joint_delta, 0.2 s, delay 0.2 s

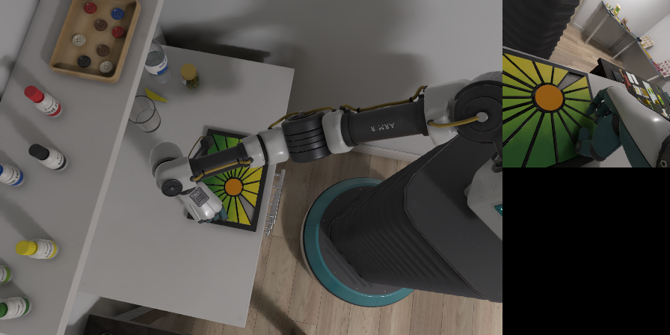R joints 37 33 50 63 -105 -111, 449 -423 17, 5 4 -100, -9 99 3, 14, tips 17 26 107, 17 68 108, 6 43 74, -10 40 65, -22 40 58. Torso joints 438. Base. Camera 457 -238 1038, -15 -19 -97, -77 64 -1

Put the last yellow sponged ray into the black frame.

R476518554535499551499t500500500i500500500m500500500r500500501l500500502 B500500500
